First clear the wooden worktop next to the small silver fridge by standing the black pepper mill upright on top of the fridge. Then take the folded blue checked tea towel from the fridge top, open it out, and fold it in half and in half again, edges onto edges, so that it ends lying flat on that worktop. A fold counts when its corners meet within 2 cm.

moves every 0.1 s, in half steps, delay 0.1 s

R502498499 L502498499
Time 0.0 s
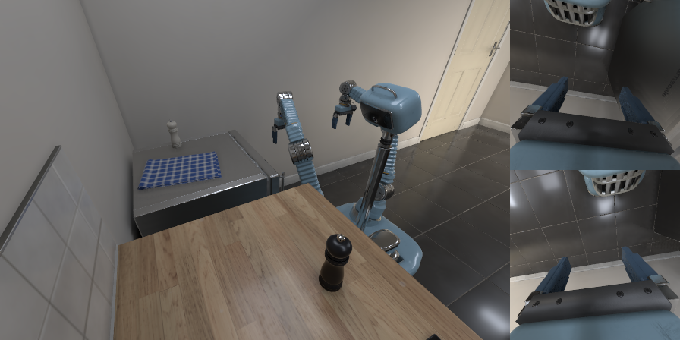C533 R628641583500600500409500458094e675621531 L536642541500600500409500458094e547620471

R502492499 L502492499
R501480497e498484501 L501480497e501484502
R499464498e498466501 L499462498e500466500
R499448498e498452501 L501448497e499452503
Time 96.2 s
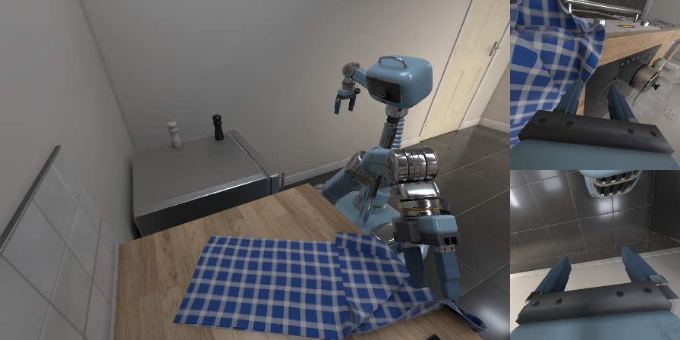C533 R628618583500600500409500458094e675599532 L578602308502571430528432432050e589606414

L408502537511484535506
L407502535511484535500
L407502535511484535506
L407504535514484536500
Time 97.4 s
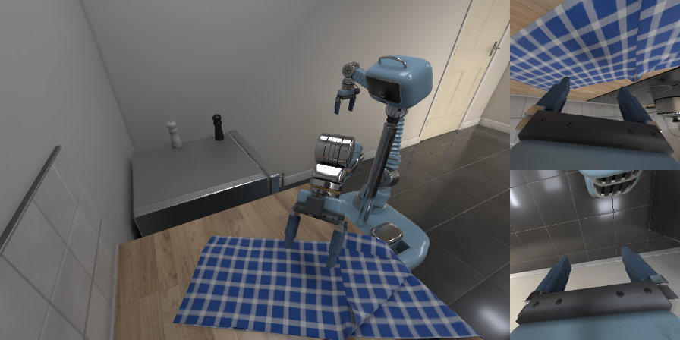C533 R628618583500600500409500458094e675599532 L524604328470577443580487441088e575601421

L458498515506492518500
L479498508
L492498502500500504503
hold
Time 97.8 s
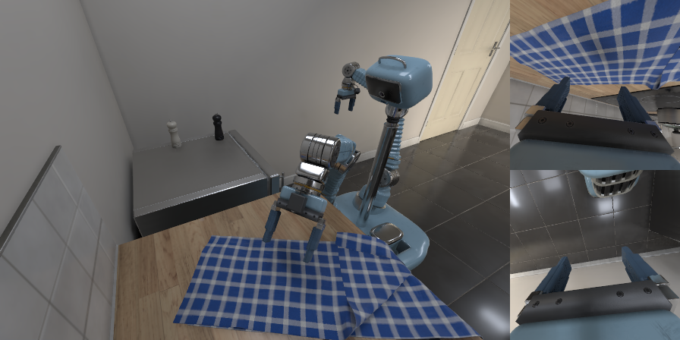C533 R628618583500600500409500458094e675599532 L515604332464575444584500445088e573600423

hold
hold
hold
hold
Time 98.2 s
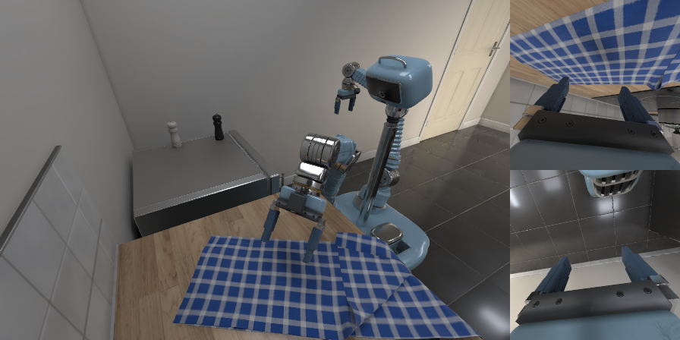C533 R628618583500600500409500458094e675599532 L515604332463574444583500445091e573600424

L511506496500504500500
L525516490500508500500
L544530484500514500500
L555540480500520500500
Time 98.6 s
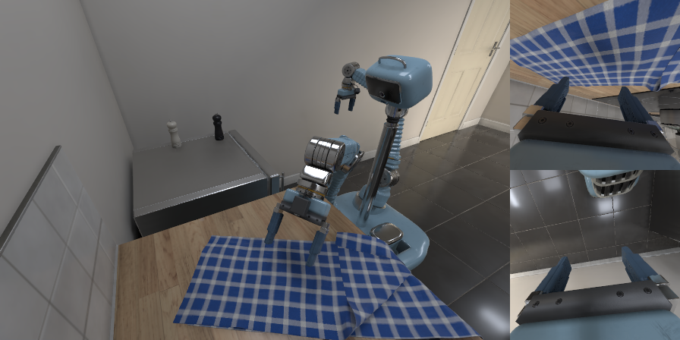C533 R628618583500600500409500458094e675599532 L517606331461574445581500442091e576600423

L557546479501520502500
L550548483501518502500
L532542491500512500500
L516532495
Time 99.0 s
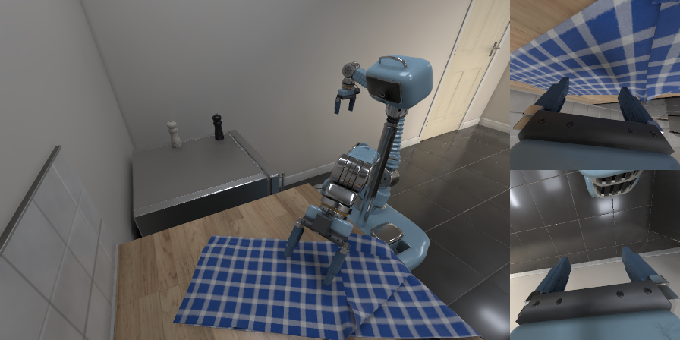C533 R628618583500600500409500458094e675599532 L527616327454574451573501432091e588602421

L503516501
L500506500
L490506494502494499497
L480506489502488499500
